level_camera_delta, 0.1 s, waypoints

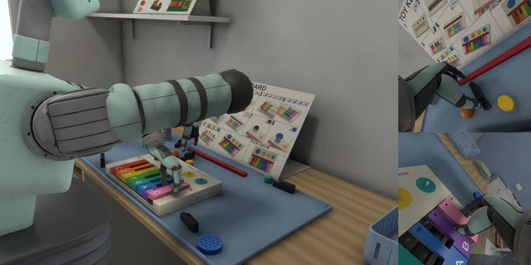R -59 421 799, 0 100 -1, 68 -1 -74, 25, tips 13 20 104, 18 58 105, 3 58 105. L -14 416 1106, 0 100 0, -54 0 -84, 42, tips 13 -1 104, 13 -75 106, 5 -36 62. Base. Camera 474, 1 32 95, 100 -4 0

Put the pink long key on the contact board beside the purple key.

R500501500500500500502t501498500i500501500m500501500 L500505500500500500502t500499500i500498499m500500500 B500501500
